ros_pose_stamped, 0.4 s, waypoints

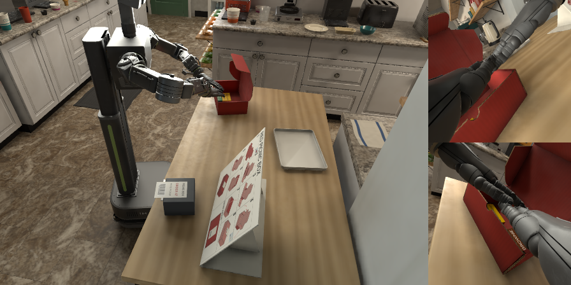R 427 -104 961, -6 28 -96, 77 62 14, 26, tips 49 85 65, 22 120 82, 4 127 88, -15 120 85, -33 103 71. L 427 -29 957, 11 -40 -91, -81 50 -32, 25, tips 48 -89 58, 24 -124 76, 3 -129 85, -15 -121 82, -33 -103 72. Base. Camera 310 -1421 1757, 9 77 -63, 100 -9 3
right_pose: {position: {x: 0.4271, y: -0.1042, z: 0.9606}, orientation: {x: -0.417, y: -0.897, z: -0.117, w: 0.086}}
right_gripper: {position: 0.0261}
right_thumb: {thumb_x: 0.0488, thumb_y: 0.0850, thumb_z: 0.0649}
right_index: {index_x: 0.0224, index_y: 0.1203, index_z: 0.0818}
right_middle: {middle_x: 0.0039, middle_y: 0.1270, middle_z: 0.0878}
right_ring: {ring_x: -0.0148, ring_y: 0.1195, ring_z: 0.0848}
right_little: {little_x: -0.0335, little_y: 0.1031, little_z: 0.0714}
left_pose: {position: {x: 0.4272, y: -0.0286, z: 0.9569}, orientation: {x: 0.456, y: -0.864, z: 0.208, w: 0.049}}
left_gripper: {position: 0.0252}
left_thumb: {thumb_x: 0.0481, thumb_y: -0.0888, thumb_z: 0.0580}
left_index: {index_x: 0.0237, index_y: -0.1242, index_z: 0.0763}
left_middle: {middle_x: 0.0034, middle_y: -0.1289, middle_z: 0.0854}
left_ring: {ring_x: -0.0149, ring_y: -0.1213, ring_z: 0.0818}
left_little: {little_x: -0.0331, little_y: -0.1029, little_z: 0.0723}
base: {forward: 0.0000, left: 0.0000, turn_left: 0.000}

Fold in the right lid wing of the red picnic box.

right_pose: {position: {x: 0.4773, y: -0.1987, z: 0.9805}, orientation: {x: -0.355, y: -0.928, z: -0.099, w: 0.058}}
right_gripper: {position: 0.0247}
right_thumb: {thumb_x: 0.0468, thumb_y: 0.0880, thumb_z: 0.0619}
right_index: {index_x: 0.0222, index_y: 0.1195, index_z: 0.0818}
right_middle: {middle_x: 0.0039, middle_y: 0.1290, middle_z: 0.0848}
right_ring: {ring_x: -0.0154, ring_y: 0.1219, ring_z: 0.0814}
right_little: {little_x: -0.0334, little_y: 0.1032, little_z: 0.0714}
left_pose: {position: {x: 0.4255, y: -0.0287, z: 0.9502}, orientation: {x: 0.457, y: -0.864, z: 0.204, w: 0.048}}
left_gripper: {position: 0.0255}
left_thumb: {thumb_x: 0.0467, thumb_y: -0.0870, thumb_z: 0.0640}
left_index: {index_x: 0.0223, index_y: -0.1199, index_z: 0.0824}
left_middle: {middle_x: 0.0036, middle_y: -0.1283, middle_z: 0.0859}
left_ring: {ring_x: -0.0148, ring_y: -0.1213, ring_z: 0.0817}
left_little: {little_x: -0.0342, little_y: -0.1045, little_z: 0.0696}
